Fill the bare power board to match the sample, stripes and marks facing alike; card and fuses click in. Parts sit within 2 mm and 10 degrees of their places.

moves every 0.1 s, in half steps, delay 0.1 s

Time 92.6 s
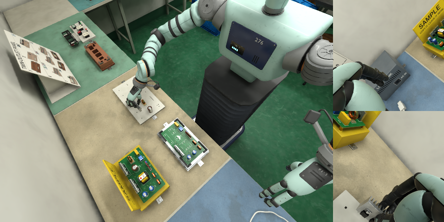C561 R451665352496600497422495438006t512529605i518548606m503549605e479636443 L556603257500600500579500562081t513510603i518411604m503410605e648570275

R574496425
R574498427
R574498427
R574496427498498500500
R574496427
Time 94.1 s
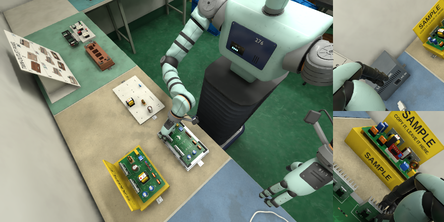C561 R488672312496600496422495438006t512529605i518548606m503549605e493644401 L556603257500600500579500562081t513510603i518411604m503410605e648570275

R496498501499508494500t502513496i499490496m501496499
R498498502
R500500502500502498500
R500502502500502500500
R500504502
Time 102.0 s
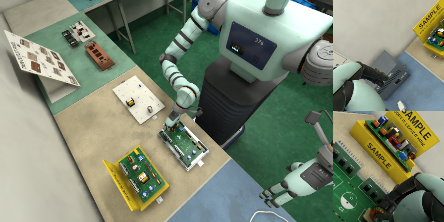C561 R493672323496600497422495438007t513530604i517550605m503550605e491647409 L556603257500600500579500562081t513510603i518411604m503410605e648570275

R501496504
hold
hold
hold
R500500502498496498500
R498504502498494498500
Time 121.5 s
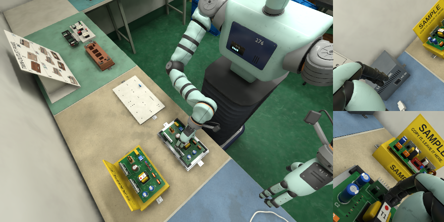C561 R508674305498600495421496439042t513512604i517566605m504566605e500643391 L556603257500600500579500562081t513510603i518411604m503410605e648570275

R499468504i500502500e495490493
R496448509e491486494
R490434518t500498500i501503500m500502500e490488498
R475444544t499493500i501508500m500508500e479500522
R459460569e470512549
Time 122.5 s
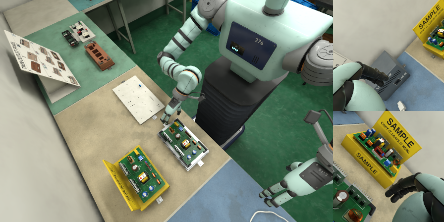C561 R493655331497600495422495438060t512503604i518576605m504576605e489644408 L556603257500600500579500562081t513510603i518411604m503410605e648570275

R448480587
R450480586504500501500
R456482577
R468486557
R478490536
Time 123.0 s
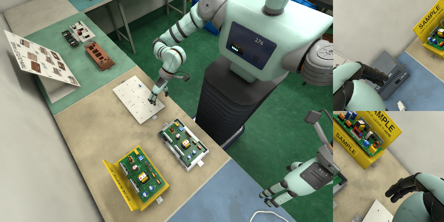C561 R480650352497600496422495438060t512503605i518576605m504576605e482642431 L556603257500600500579500562081t513510603i518411604m503410605e648570275

R491494516
hold
hold
R502498502
hold
R502500502
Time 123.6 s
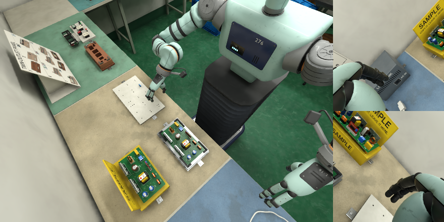C561 R478650355497600497422496438060t512503605i518576605m504576605e481641436 L556603257500600500579500562081t513510603i518411604m503410605e648570275

hold
hold
hold
hold
hold
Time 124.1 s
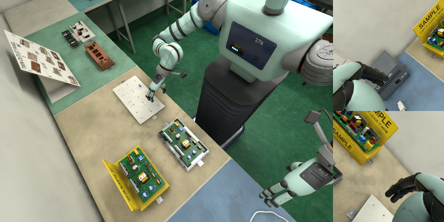C561 R478650355497600497422496438060t512503605i518576605m504576605e481641436 L556603257500600500579500562081t513510603i518411604m503410605e648570275

hold
hold
hold
hold
hold
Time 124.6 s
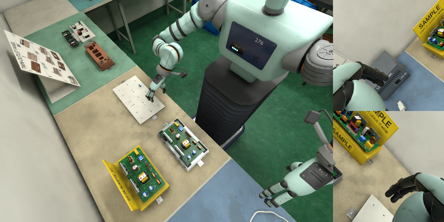C561 R478650355497600497422496438060t512503605i518576605m504576605e481641436 L556603257500600500579500562081t513510603i518411604m503410605e648570275

done
